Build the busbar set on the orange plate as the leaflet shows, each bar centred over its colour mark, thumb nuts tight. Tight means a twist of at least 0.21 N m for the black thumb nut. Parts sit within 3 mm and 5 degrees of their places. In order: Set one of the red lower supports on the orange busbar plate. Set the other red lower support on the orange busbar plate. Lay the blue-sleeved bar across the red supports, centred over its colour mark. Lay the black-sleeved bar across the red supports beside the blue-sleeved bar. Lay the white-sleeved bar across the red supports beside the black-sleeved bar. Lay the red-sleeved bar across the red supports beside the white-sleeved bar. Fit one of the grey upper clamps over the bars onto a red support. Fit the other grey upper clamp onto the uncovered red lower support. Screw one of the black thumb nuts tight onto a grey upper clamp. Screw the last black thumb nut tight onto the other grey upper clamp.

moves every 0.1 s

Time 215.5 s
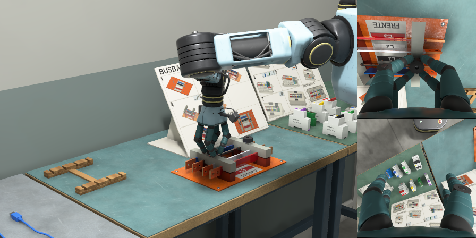C517 R640593729500600500406500467112t519434631i519566631m481566631r481434631e707553695 L526645643500600500429500429010t519514631i519488631m481489630r481511630e514563573

L501500499500501500500i500520490m500519490r500481490
L501499499500505500500t500487494i500519490m500517491r500482491
L501499499500514500500i500519489m500518490r500482490
L501499499500533500500t499488494
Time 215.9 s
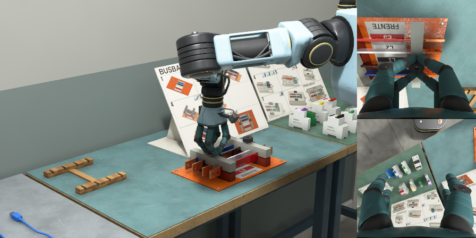C517 R640593729500600500406500466112t519434631i519566631m481566631r481434631e707553695 L526646643500600500426500433000t520507629i519492629m481495628r481507628e514563573

L501499499500552500500t499490496i500518491m500516492r500484492
L501499499500566500500t499491496i500516492m500514493r500485493
L501499499500572500500t499490495i500518491m500515492r500484491
L501499499500575500500t499489495i500519490m500516491r500482491
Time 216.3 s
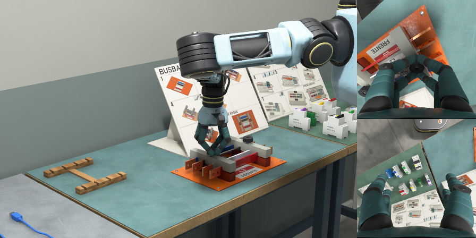C517 R640593729500600500406500466112t519434631i519566631m481566631r481434631e707553695 L526646643500600500401500488000t520507629i519492629m481495628r481507629e514563573

L500499499500576500500m500517491
L500499499500576500500t499490496i500518491m500515492r500484492
L500499499501576500500t499491496i500517492m500514493
L500499499501576500500t499492497i500516493m500513494r500486494
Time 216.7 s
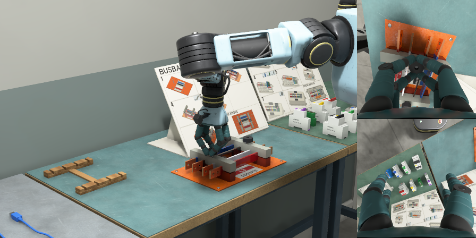C517 R640593729500600500406500467112t519434631i519566631m481566631r481434631e707553695 L526646643500600499424500565000t520506629i519491629m481494629r481507629e514563573

L500499499501576500500t499493497i500514494m500511495r500488495
L500499500500576500500t499494498i500512495m500510496r500490496
L500499500500576500500t499496498i500510496m500508496r500492496
L500500500500576500500t499497499i500508497m500506498r500494498
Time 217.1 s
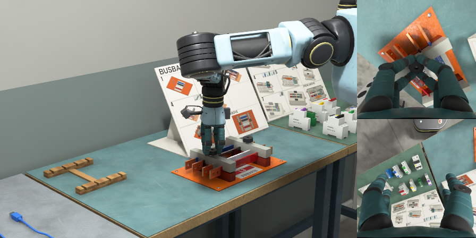C517 R640593729500600500406500467112t519434631i519566631m481566631r481434631e707553695 L526645643500600500497500600000t520507630i519491630m481494629r481507629e514563573

L500500500501576500500t499499500i500506498m500504499r500496499
L500500500501575500500t499499500i500504499m500502499r500498499
L500500500501575500500t499500500i500503499m500501499r500499499
L500500500501576500500t499500500i500503499m500501500r500499500
